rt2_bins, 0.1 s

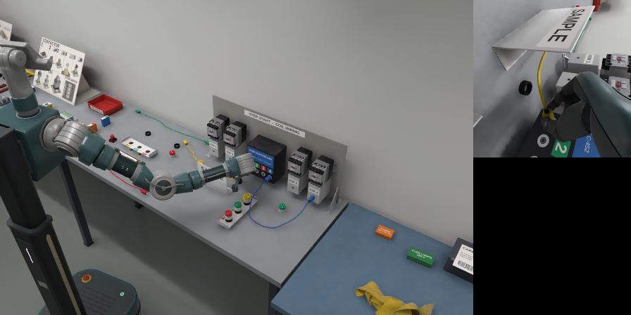R 530 -598 75, 66 -22 -72, 22 97 -9, 3, tips 16 34 124, 16 59 125, 7 45 63, -10 43 56, -22 42 50. Base. Camera -797 -1188 1255, 72 34 -61, 42 -91 -2

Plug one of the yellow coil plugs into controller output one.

0 129 128 128 128 128 128 254 128 128 128 128 128 128 128 128 128 128 128 128 128 128 128 128 128 128
